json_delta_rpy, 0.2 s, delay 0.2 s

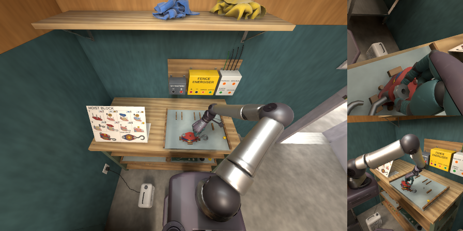R 465 -14 92, 1 1 -100, -59 81 0, 11, tips 14 28 124, 15 64 125, 7 45 62, -10 43 56, -22 41 51. Base. Camera 19 155 866, 63 2 -78, 3 -100 0

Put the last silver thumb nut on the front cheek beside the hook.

{"arm": {"position": {"x": -0.7, "y": -0.9, "z": 0.7}, "rotation": {"roll": -0.1, "pitch": 0.0, "yaw": -19.1}, "grip": 0.00, "thumb": {"thumb_x": 0.5, "thumb_y": -1.1, "thumb_z": 0.1}}}
